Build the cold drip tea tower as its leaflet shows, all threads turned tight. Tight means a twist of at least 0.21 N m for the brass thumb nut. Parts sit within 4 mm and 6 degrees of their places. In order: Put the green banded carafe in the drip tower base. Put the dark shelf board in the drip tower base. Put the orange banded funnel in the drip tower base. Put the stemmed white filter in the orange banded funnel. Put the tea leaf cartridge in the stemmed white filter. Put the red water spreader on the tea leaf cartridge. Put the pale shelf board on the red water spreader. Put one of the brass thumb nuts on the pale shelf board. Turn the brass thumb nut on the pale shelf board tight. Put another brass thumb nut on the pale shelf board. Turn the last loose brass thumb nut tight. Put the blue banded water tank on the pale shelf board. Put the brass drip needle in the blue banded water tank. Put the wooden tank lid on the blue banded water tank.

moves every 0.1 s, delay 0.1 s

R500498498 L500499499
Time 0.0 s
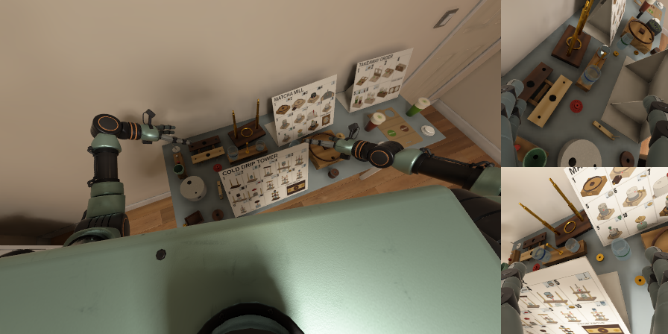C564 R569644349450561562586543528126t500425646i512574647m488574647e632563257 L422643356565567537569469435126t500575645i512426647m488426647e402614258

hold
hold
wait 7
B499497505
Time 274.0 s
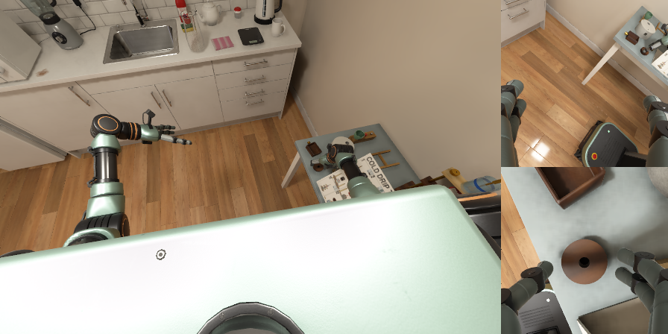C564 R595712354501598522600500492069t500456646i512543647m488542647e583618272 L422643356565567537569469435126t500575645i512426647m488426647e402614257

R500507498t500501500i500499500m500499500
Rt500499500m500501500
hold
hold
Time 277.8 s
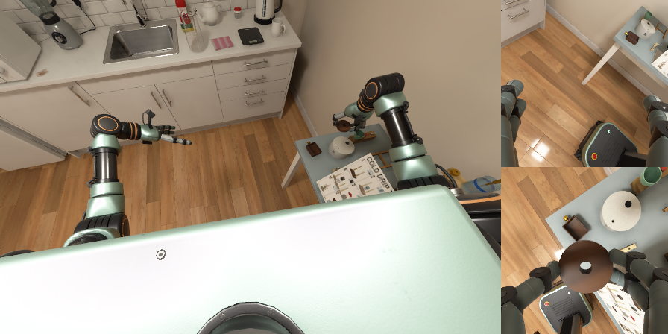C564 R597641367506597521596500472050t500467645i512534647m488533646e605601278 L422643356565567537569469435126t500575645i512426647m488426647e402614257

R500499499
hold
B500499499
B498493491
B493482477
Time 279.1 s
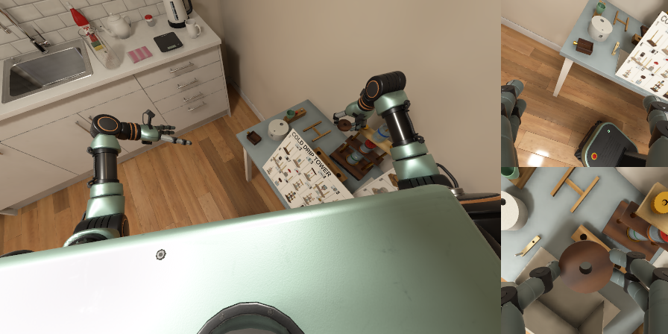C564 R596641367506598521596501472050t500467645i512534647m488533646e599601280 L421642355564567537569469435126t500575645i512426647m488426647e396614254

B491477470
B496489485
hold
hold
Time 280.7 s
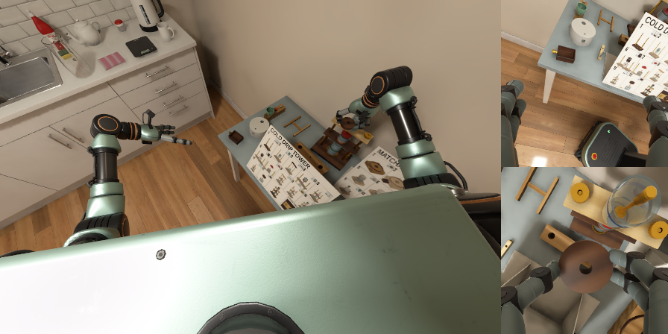C564 R599635366507597521595499469050t500467645i512534647m488533646e608599278 L422643356565567537569469435126t500575645i512426647m488426647e402614257

R528474508500504500500
R529485509500503500500
R526493508
R521498505
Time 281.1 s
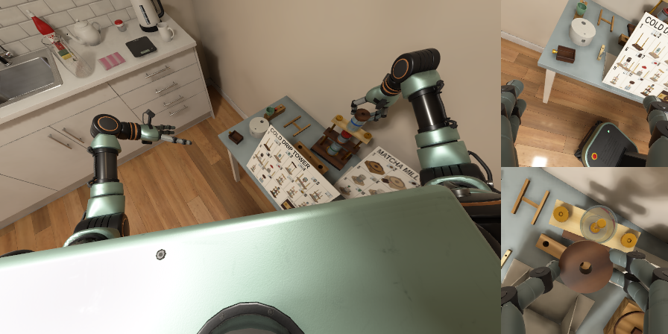C564 R610626370508597521593500464050t500467645i512534647m488533646e612591281 L422643356565567537569469435126t500575645i512426647m488426647e402614257

R512500502
hold
hold
hold
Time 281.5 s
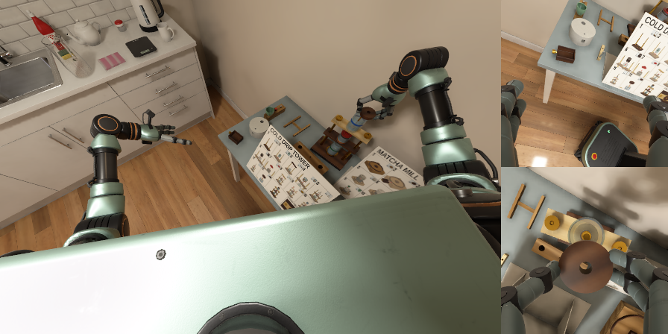C564 R614627371508597521593500464050t500467645i512534647m488533646e613589282 L422643356565567537569469435126t500575645i512426647m488426647e402614257

hold
R499499498
hold
R499498497
hold
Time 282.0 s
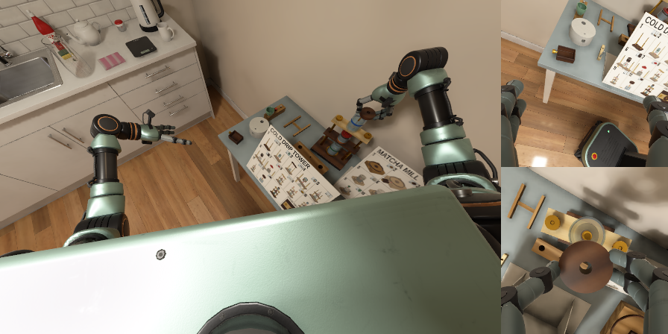C564 R614627371508597521593500464050t500467645i512534647m488533646e613589282 L422643356565567537569469435126t500575645i512426647m488426647e402614257

hold
hold
R504501508
R509504516
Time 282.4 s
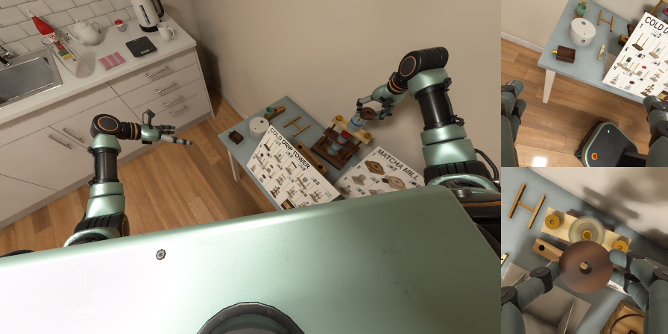C564 R614627371509597521593500464050t500467645i512534647m488533646e612590283 L422643356565567537569469435126t500575645i512426647m488426647e402614257

R509505518
R507504515
R504501508
R501499501
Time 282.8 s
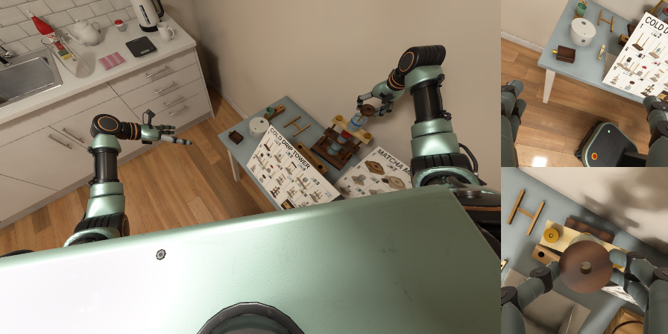C564 R618629378508598520593500464050t500467645i512534647m488533646e607591289 L422643356565567537569469435126t500575645i512426647m488426647e402614257

hold
hold
hold
hold
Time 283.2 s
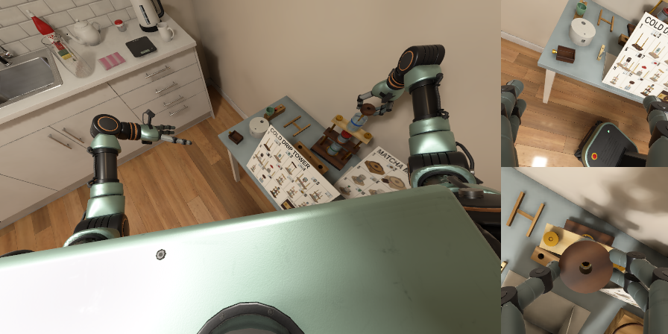C564 R618629379508597521593500464050t500467645i512534647m488533646e607591289 L422643356565567537569469435126t500575645i512426647m488426647e402614257

hold
R500499500
hold
hold
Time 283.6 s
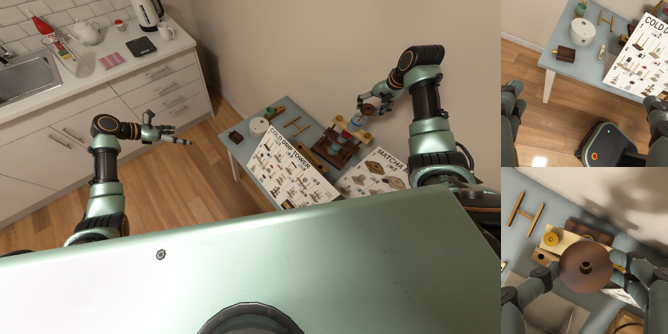C564 R618629379508597521593500464050t500467645i512534647m488533646e607591289 L422643356565567537569469435126t500575645i512426647m488426647e402614257

hold
R499498497
R499499497
R499500497
R499502497
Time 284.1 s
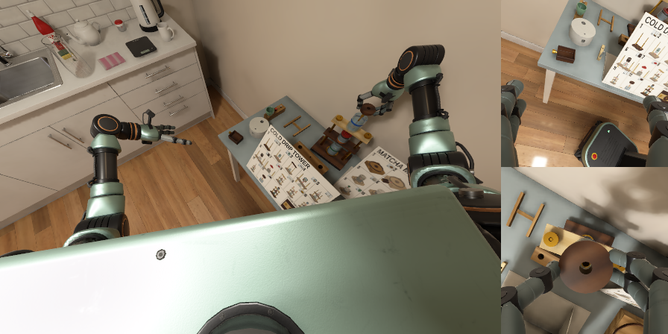C564 R618629379509597521593500464050t500467645i512534647m488533646e607591289 L422643356565567537569469435126t500575645i512426647m488426647e402614257

R499504498
R499505498
R499504499
R500504499
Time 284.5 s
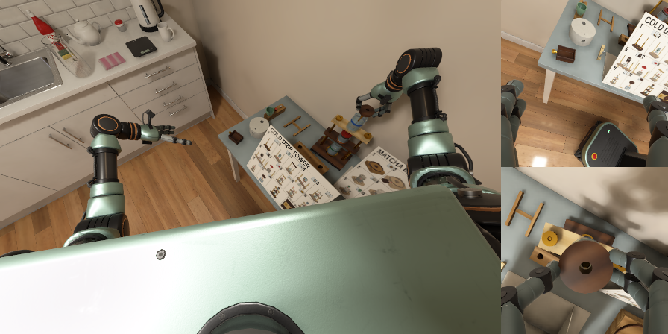C564 R618631378509597521593500464050t500467645i512534647m488533646e607592288 L422643356565567537569469435126t500575645i512426647m488426647e402614257

R500504499
R499505498
R499504498t500515497m500488497
R499504498
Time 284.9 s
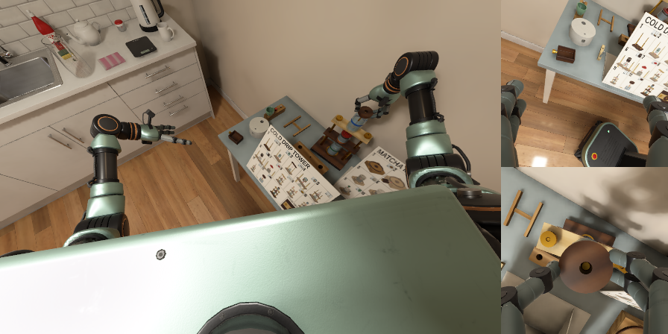C564 R618633378509597521593500464050t500467645i512534647m488533646e606592288 L422643356565567537569469435126t500575645i512426647m488426647e402614257

R500504498
R500505498
R499504498
R499504499
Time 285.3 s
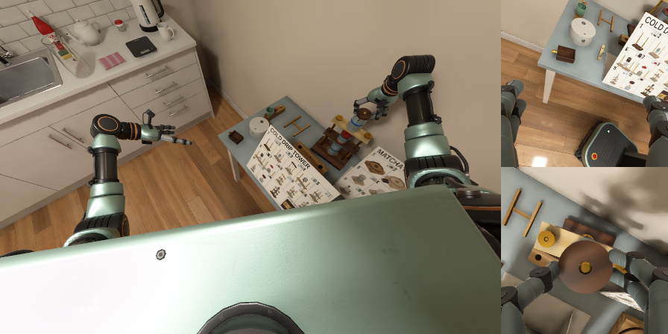C564 R618635378509597521593500464050t500466645i512533647m488532646e606593288 L422643356565567537569469435126t500575645i512426647m488426647e402614257

R499504499
R499504499
R500504498
R500504498
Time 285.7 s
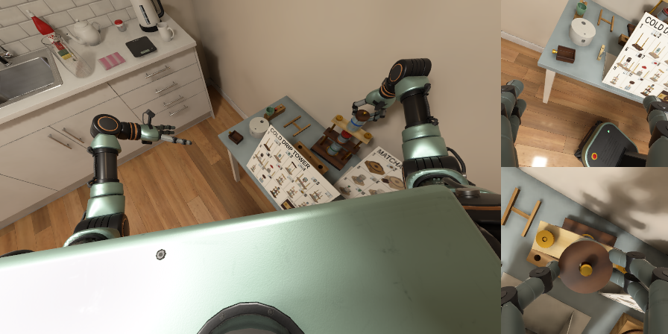C564 R618638378509597521593500464050t500466645i512533647m488532646e606594288 L422643356565567537569469435126t500575645i512426647m488426647e402614257

R500503498
hold
hold
hold
Rt500508499i500494499m500494499
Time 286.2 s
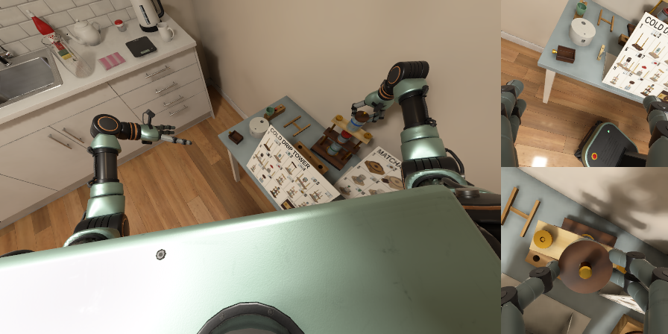C564 R618639378509597521593499464050t500466645i512533647m488532646e605594288 L422643356565567537569469435126t500575645i512426647m488426647e402614257

Rt500499500i500499500m500499500
Rt500499500i500502500m500501500
Rt500498500i500503500m500503500
Rt500497500i500504500m500504500
Rt500492500i500507500m500508500
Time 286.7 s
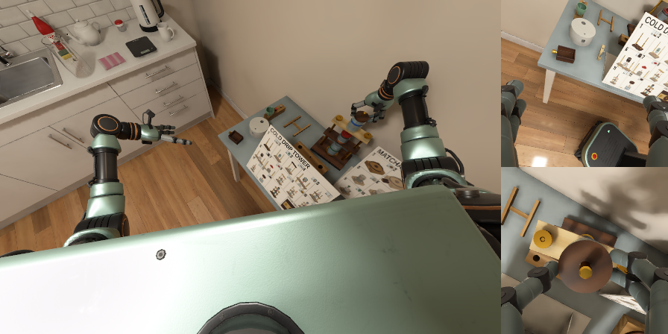C564 R618639378509597521593500464055t500464645i512536647m488535646e605595288 L422643356565567537569469435126t500575645i512426647m488426647e402614257

hold
Rm500505501
Ri500502500
hold
hold
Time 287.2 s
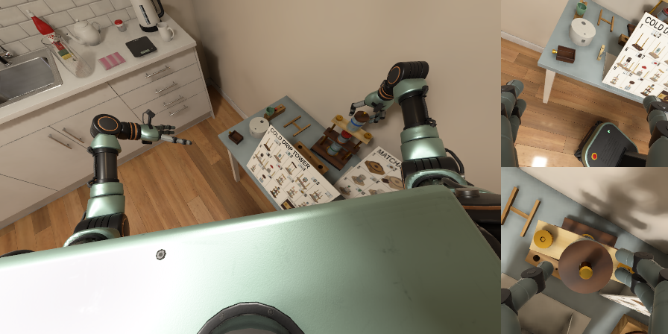C564 R618639378509597521593500464069t500456645i512542647m488542647e605595287 L422643356565567537569469435126t500575645i512426647m488426647e402614257

hold
R499490499
R499479498
R500468498
R498464497
R490467491
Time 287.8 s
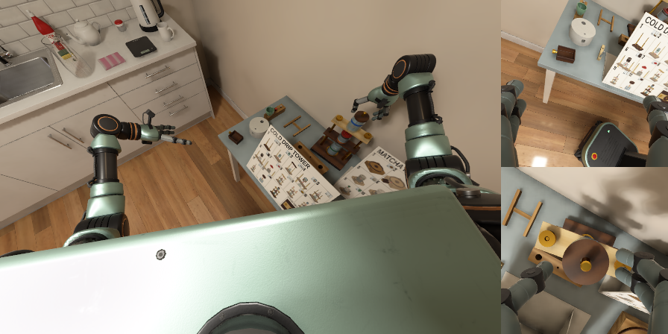C564 R618631378509597521593500464069t500456645i512542647m488542647e608591288 L422643356565567537569469435126t500575645i512426647m488426647e402614257

R479475484
R467483475
R459488469
R455492465500500501500
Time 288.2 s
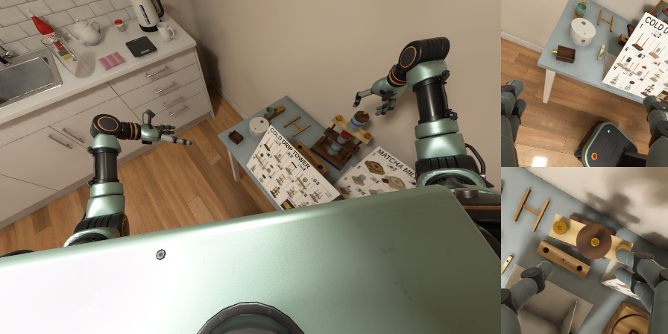C564 R610622373509597521593499464069t500456645i512542647m488542647e611590285 L422643356565567537569469435126t500575645i512426647m488426647e402614257

R456493466
R459494469
R464494473
R471495479
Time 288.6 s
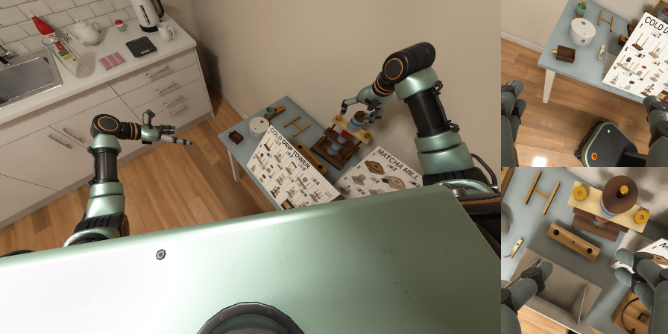C564 R593619360509597522593500464069t500456645i512542647m488542647e614592278 L422643356565567537569469435126t500575645i512426647m488426647e402614257

R479496484
R489498490
R496499495
hold
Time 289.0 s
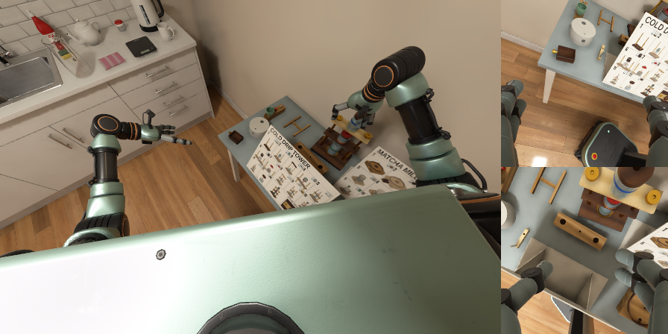C564 R584618354508597521593500464069t500456645i512542647m488542647e612594277 L422643356565567537569469435126t500575645i512426647m488426647e402614257

hold
hold
hold
hold
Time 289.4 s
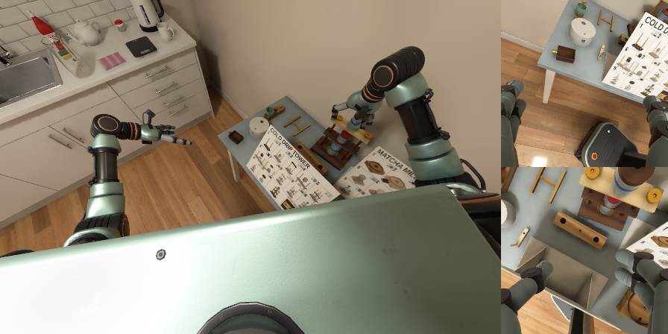C564 R583618354508597521593500464069t500456645i512542647m488542647e612595277 L422643356565567537569469435126t500575645i512426647m488426647e402614257

hold
hold
hold
hold
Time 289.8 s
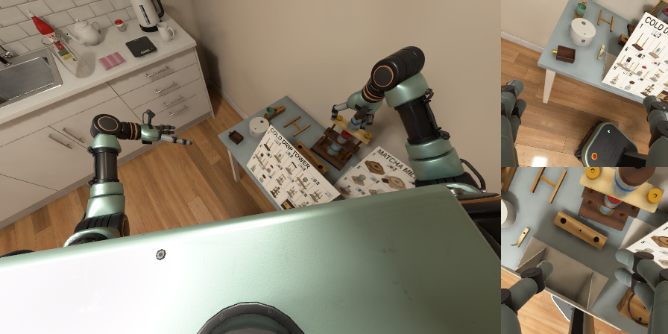C564 R583618354508597521593500464069t500456645i512542647m488542647e612595277 L422643356565567537569469435126t500575645i512426647m488426647e402614257

hold
hold
hold
hold
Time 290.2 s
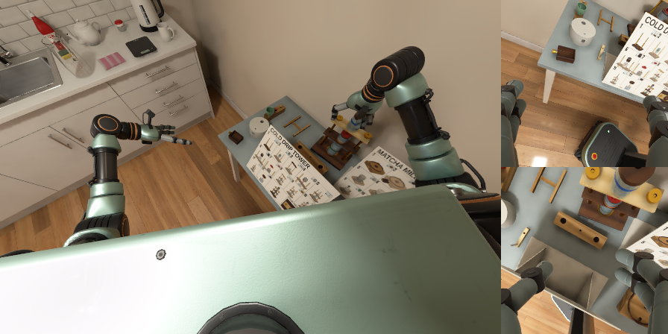C564 R583618354508597521593500464069t500456645i512542647m488542647e612595277 L422643356565567537569469435126t500575645i512426647m488426647e402614257

done
